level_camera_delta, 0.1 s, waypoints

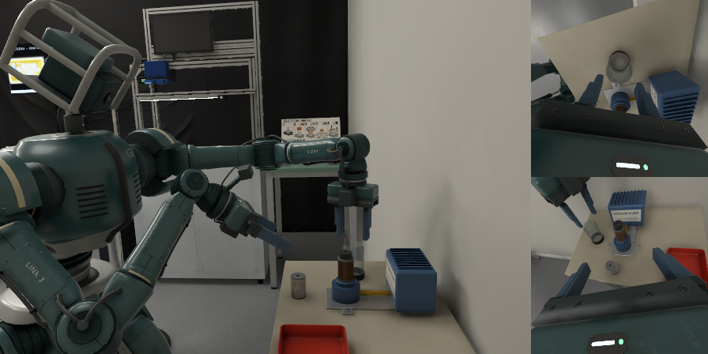R 12 289 823, 80 57 18, 22 1 -98, 110. L 197 339 961, 0 100 0, 83 0 -55, 56. Base. Camera 457, -1 20 98, 100 4 0

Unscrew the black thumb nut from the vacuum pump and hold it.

R500500499500499500500 L480475444500529500488
